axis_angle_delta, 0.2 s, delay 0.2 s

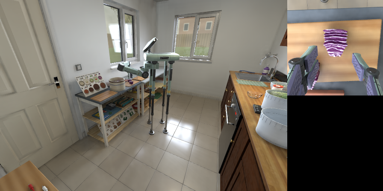R 449 -259 904, -7 6 -100, 61 80 0, 59. Base. Camera 383 1782 1467, -7 -91 -41, -100 8 -1

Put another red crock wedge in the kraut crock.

position: -1.9 1.3 -3.7; rotation: 0.12 0.02 -0.99 0.5; gripper: 6.8
base: 0.0 0.0 0.0
